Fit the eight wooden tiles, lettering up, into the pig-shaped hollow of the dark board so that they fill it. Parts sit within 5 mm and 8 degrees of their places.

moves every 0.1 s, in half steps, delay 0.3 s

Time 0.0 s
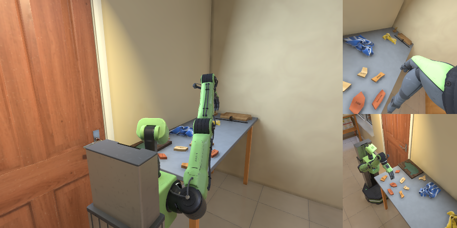C513 R562559521500600500552500586096t515488623i521606624m504606625r487607622e538566454

hold
Rm500498500
Ri498500500m500481499r500489501
Ri496500500m500456485r500458494
Ri495500500m502445462r502437467
Rm502459456r503450447
Ri498500500m502483469r502478458
Rr501496480
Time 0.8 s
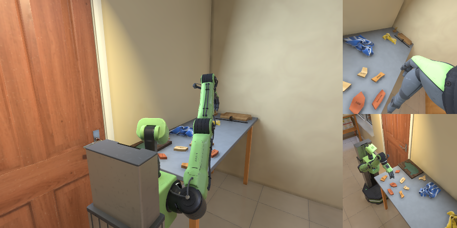C513 R562559521500600500552500586081t515488623i517606624m504561609r488562613e538566454

Rm500499494r500499493
Rm500500496r500500494
R500498500m500500497r500501496
R500494500e500494500
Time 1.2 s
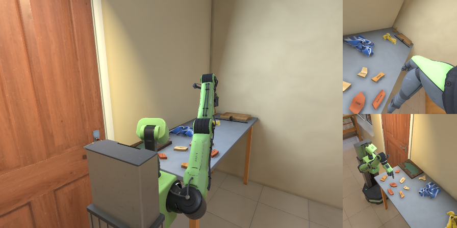C513 R562559521500600500552500586072t515488623i515605624m506544578r490539570e538566454

R500486500e501488503
R500478500e501480503
R500472500e500472500
R500466500e500466500
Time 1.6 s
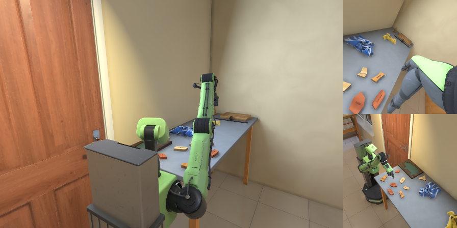C513 R562558520500600500552500586072t515488623i515605624m506544575r490540566e538565454

R500460500e500460500
R499454502e496448494
R499448502e491440489
R498442499e489434483
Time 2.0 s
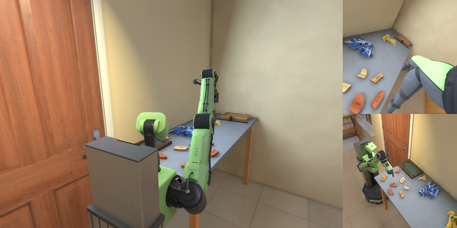C513 R562552520500600500552500586072t515488623i515605624m506544575r490540566e538560454

R500446500e493442489
R500446500e496446492
R501452503e500454500
R501450503e499452497
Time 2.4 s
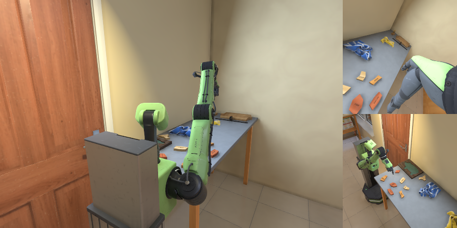C513 R562540520501600500552500585072t515488623i515605624m506544575r490540566e537545452

R501452503e500454500
R499452502e500454500
R499450502e499452497
R499448502e497450497
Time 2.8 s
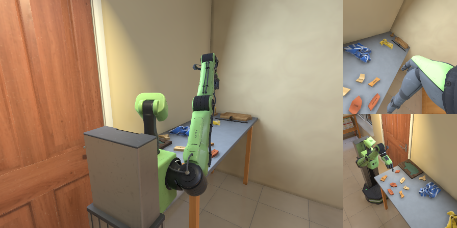C513 R562530520501600500552499585072t515488623i515605624m506544575r490540566e537535451

R500450500e500454500
R500452500e501456503
R501452503e500454500
R501450503e499452497
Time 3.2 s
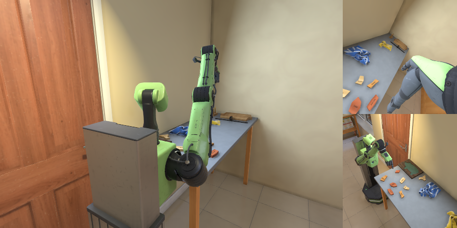C513 R562520520501600500552499585072t515488623i515605624m506544575r490540566e537525451

R499450502e499450497
R500448500e499450497
R499452502e500454500
R499452502e500454500
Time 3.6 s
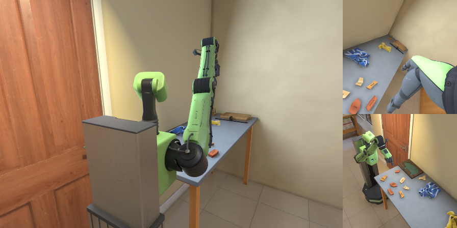C513 R562510520501600500552499585072t515488623i515605624m506544575r490540566e537515451

R499452502e500454500
R500450500e501452498
R500450500e500452500
R502452501e500454500
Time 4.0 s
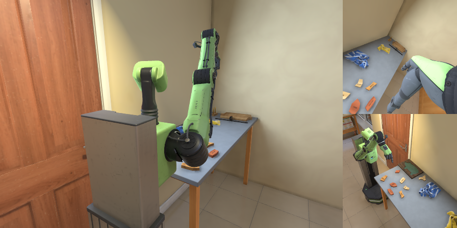C513 R562501520501600500552499585072t515488623i515605624m506544575r490540566e537508452

R501450503e499450497
R499450502e499452497
R499448502e499452497
R499450502e499452497
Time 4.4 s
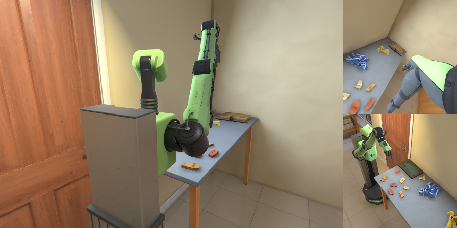C513 R562490520501600500552499585072t515488623i515605624m506544575r490540566e537495451

R500450500e500452500
R500452500e502456501
R501452503e502456501
R501452503e500452500
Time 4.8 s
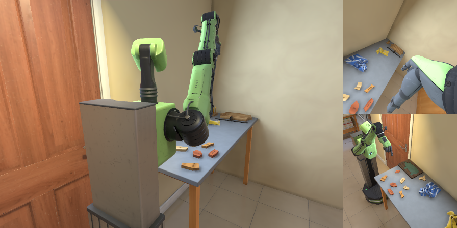C513 R562480520501600500552499585072t515488623i515605624m506544575r490540566e537485451

R499452502e500454500
R500452500e500456500
R500456500e504462506
R500462500e509474516
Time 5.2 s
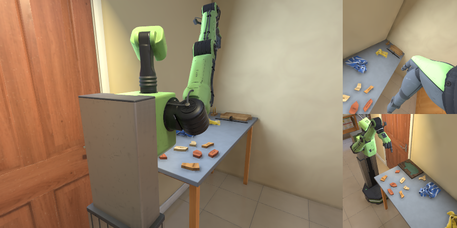C513 R562470520501600500552499585072t515488623i515605624m506544575r490540566e537475452

R499470502e508480513
R499478502e504482506
R500484500e500484500
R499490497e500490500
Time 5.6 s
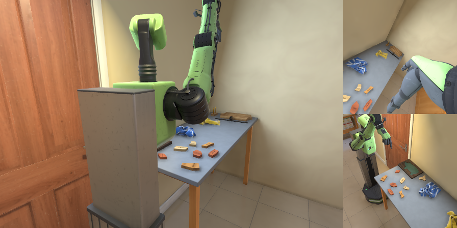C513 R562462521500600500552500586072t515488623i515605624m506544575r490540566e538469454

Re500496500
hold
hold
R500496500e500496500
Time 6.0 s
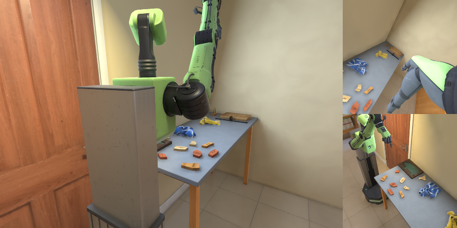C513 R562460520500600500552500586072t515488623i515605624m506544575r490540566e538467454

R500484500e500486500
R500470500e500470500
R500456500e496450492
R498444499e489434483
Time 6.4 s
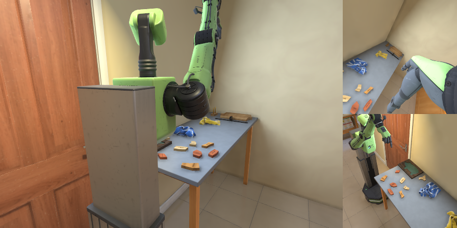C513 R562459521500600500552500586072t515488623i515605624m506544575r490540566e538467454

R498440499e489434483
R498446499e494444492
R499450502e497450497
R501450504e499450497
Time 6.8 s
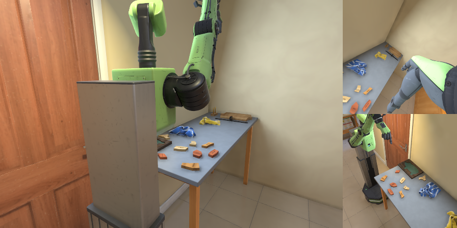C513 R562448520501600500552499585072t515488623i515605624m506544575r490540566e537454452

R501450503e499452497
R502454501e503458503
R500464500e513478519
R499480502e513494519
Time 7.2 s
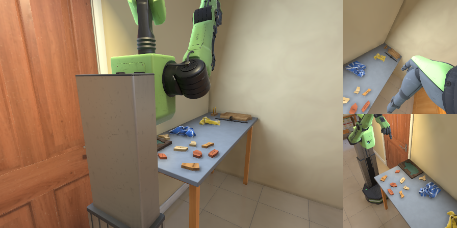C513 R562438520501600500552499585072t515488623i515605624m506544575r490540566e537443451

hold
hold
hold
hold
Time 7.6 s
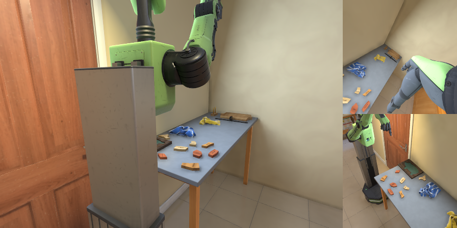C513 R562433521500600500552500586072t515488623i515605624m506544575r490540566e538440454

R504502499t500501500i500499500
R527520513506502502500t500509502i500491502
R552544528511504506500t500512501i500488501
R576572537513508506500t500515501i500486501
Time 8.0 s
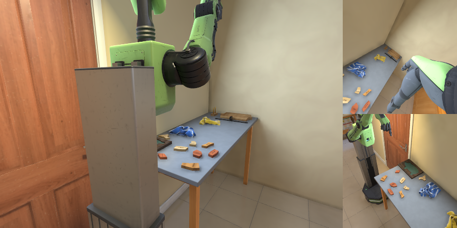C513 R562433521500600500552500586072t515488623i515605624m506544575r490540566e539440454

R588590534514512507500t500511502i500489502m500500499r500500499
R586600525514514507500t500501500i500498500r500499500
R580602513513516506500t500505500i500495500r500499500
R573604502511516504500t501523498i501478498m500500498r500500498
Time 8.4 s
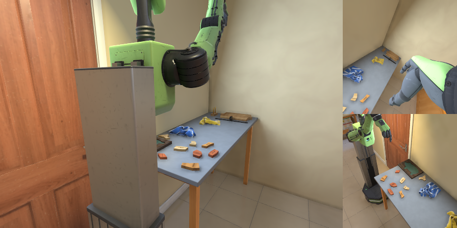C513 R575446527496600509556495583048t515504625i516589626m506544574r490540566e550459463

R568608494509518503500t500498499i500501499m500500501r500501500
R566614487509518503500t499495499i499507499
R564616480508520503500m500500501
R558616471506520502500
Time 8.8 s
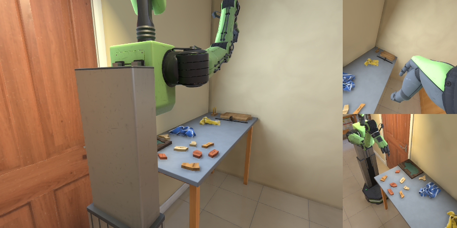C513 R589465529494598517565490576029t516516625i516576626m506544573r490540565e558478466

R552614465506520502500t500499500
R547616457504522501500
R542616451503522499500
R538614445503520499500
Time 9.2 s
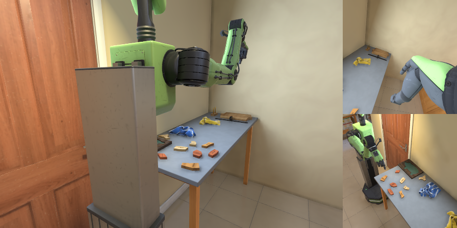C513 R603492524496597524576487564046t515506624i515588625m506544574r490541566e567510462

R533612441501520498500
R528612436501520498500
R523610432501520496500
R519608426499520496500
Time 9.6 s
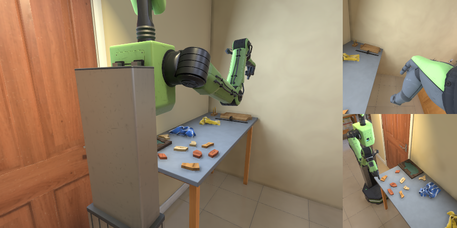C513 R610513515500596527584486552046t515505624i515588625m506544574r490541566e569528454

R514604422499520496500
R509602418499518496500
R506600415498516495500
R503598410498516495500
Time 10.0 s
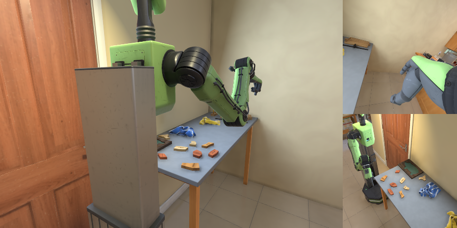C513 R616539499507596527591483538046t515505624i515588625m506544574r490541566e569552432

R499594409498514495500
R496592406498512495500
R493590404498512495500
R489588403497510497500
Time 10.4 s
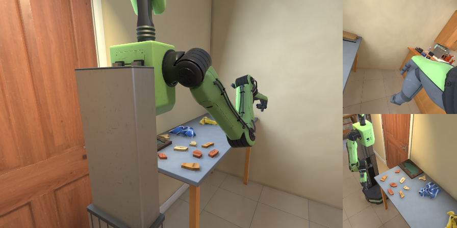C513 R617557483513596525594479529046t515505624i515588625m506544574r490541566e568562414

R485586402497506497500
R483586401498504499500
R481584401497504503500
R481582401496502505500
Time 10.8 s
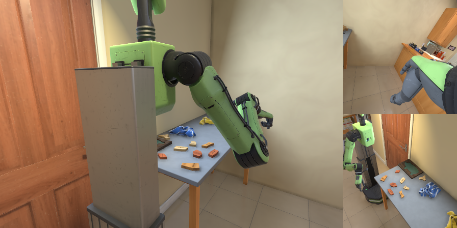C513 R615578460519596522595476522046t515505624i515588625m506544574r490541566e565565377

R481582401497500509500
R480582398496500511500
R481578396497500516500
R482574392496502518500
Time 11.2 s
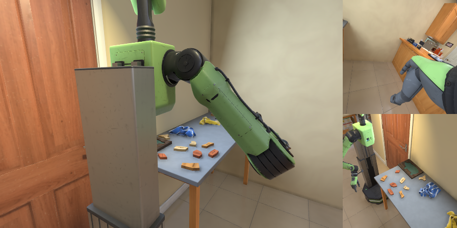C513 R612595439516597520596480521046t515505624i515588625m506544574r490541566e566552350

R484570391495502521500
R489560403495502520500
R492546417494502517500
R494532437495502513500
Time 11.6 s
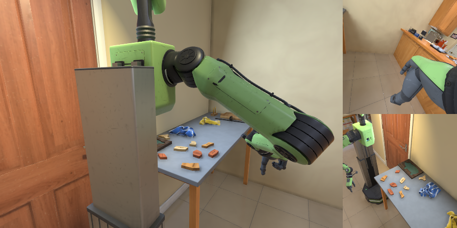C513 R609608420506598517597490521046t515505624i515588625m506544574r490541566e570537339

R497520454496502511500
R498508474
hold
hold
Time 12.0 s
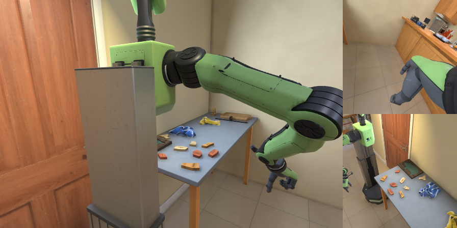C513 R607618403494599514598503520046t515505624i515588625m506544574r490541566e577520337

hold
R500500500
hold
B498500507
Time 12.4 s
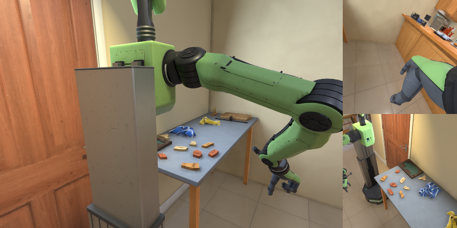C513 R607618402493599514598504519046t515505624i515588625m506544574r490541566e578518337

B495500518
B492500532
R497498501 B489500544
B487499556
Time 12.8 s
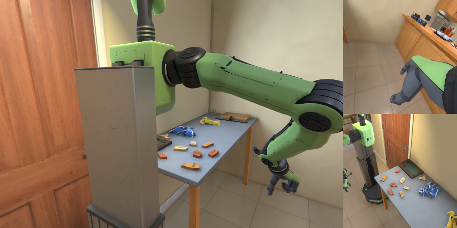C513 R607618404493599514598504521046t515505624i515588625m506544574r490541566e578519339

B484499565
R499500502 B482499572
B481499576
B480498580
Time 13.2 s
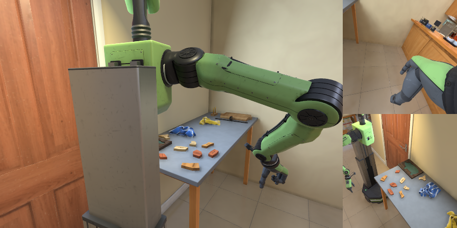C513 R602618420491599512593504536046t515505624i515588625m506544574r490541566e584519351

B480498580
B480499577
B482499571
B483499566
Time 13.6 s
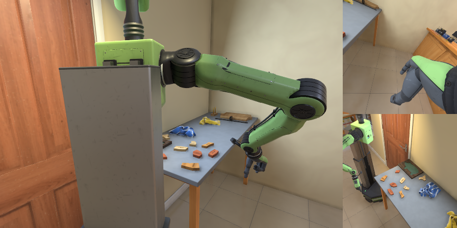C513 R591618441489599510583504556046t515505624i515588625m506544574r490541566e589519370

B486499558
B489499547
B492499535
B494500521
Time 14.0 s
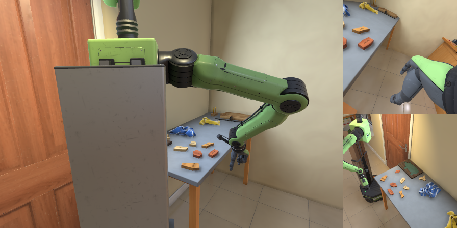C513 R578618457487599508571504571046t515505624i515588625m506544574r490541566e590519386

R500500500 B497500509
R501500498 B500500508
B501500518
B500500532
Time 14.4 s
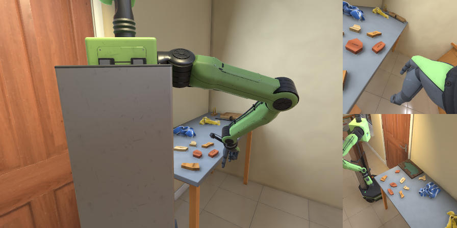C513 R572618462486599507565504576046t515505624i515588625m506544574r490541566e589519392

B500500545
B500500555
R497498501 B500500564
B500500572
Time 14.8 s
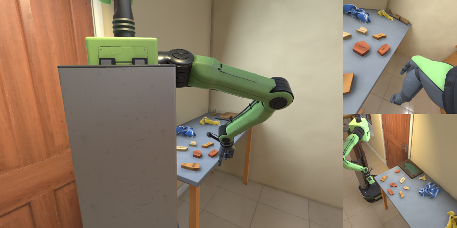C513 R565618470486599506559504581046t515505624i515588625m506544574r490541566e587519402

B500500577
B500500580
B500500581
B500500579
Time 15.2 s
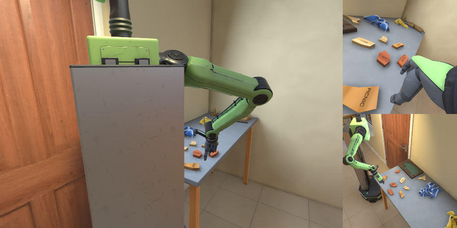C513 R545618488485599503542504591046t515505624i515588625m506544574r490541566e580519426

B500500576
B500500570
B500500563
B500500553
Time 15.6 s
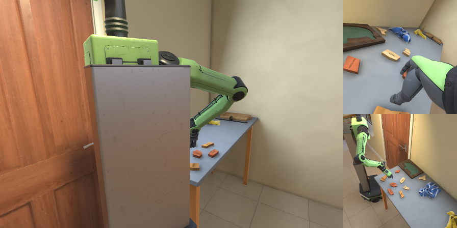C513 R521618501485599500523504597046t515505624i515588625m506544574r490541566e570519445

B500500542
B500500530
R503500499 B500500517
hold
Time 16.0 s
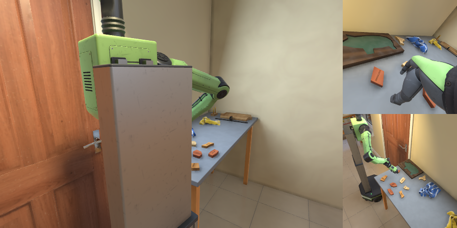C513 R499618509485599497506504600046t515505624i515588625m506544574r490541566e556519463

hold
hold
R480512508502500513500 B500500500
R461526516504500525500
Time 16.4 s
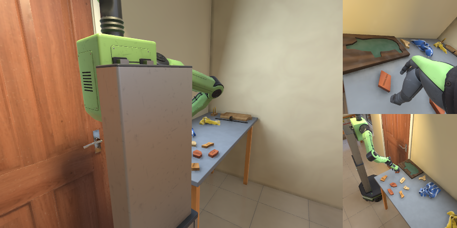C513 R493618510485599496501504600046t515505624i515588625m506544574r490541566e551519468

R453536514505500529500
R454538510506500525500
R468540506505500516500
R486538504503500510500
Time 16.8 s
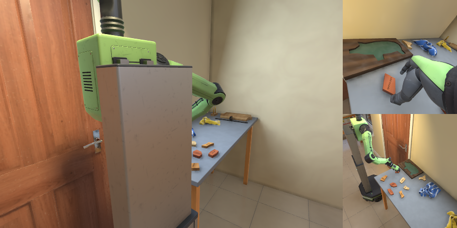C513 R487622512472596498501502600046t515505624i515588625m506544574r490541566e551531458

R497528501
R500514500
R499504502
hold
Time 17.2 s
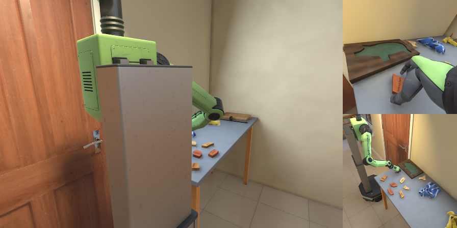C513 R483630512464593500500500600046t515505624i515588625m506544574r490541566e548544450

hold
hold
R504500499501500498500t500508500i500490500
R506500500499502496500t500512500i500487500
Rt500511500
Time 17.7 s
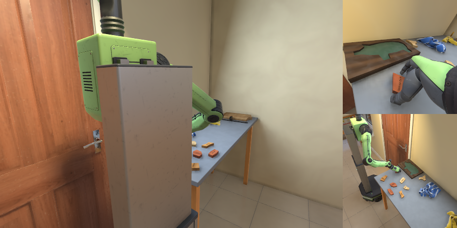C513 R483630513464593500501500600046t515505624i515588625m506544574r490541566e548544449

Rt500503500
R500500500i501496500
Rt501508499i501489499m500500498r500500498
Rt502517497i502482497m500500497r500500497
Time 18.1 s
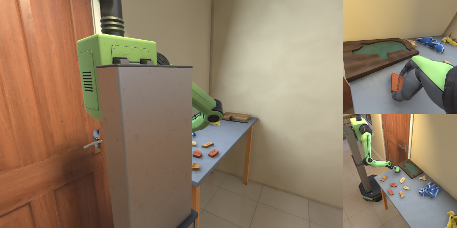C513 R484630513466594500501500600032t515513625i515577625m506544574r490541566e548544449

Rt502520497i502481496m500500497
Rt501522496i502479495m500500497r500500497
R500496500m500500497r500500497
R500480500499500497500m500500497
R501462504499502497500m500500497r500500497
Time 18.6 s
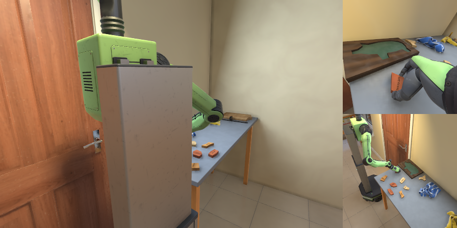C513 R484630513466594500501500600030t515515624i515575625m506544570r490541563e548544449

R500448517499516497500
R500444530501532498500i503479496m500500497r500501497
R504452544504550501500
R507462555507564504500m500500497r500501498
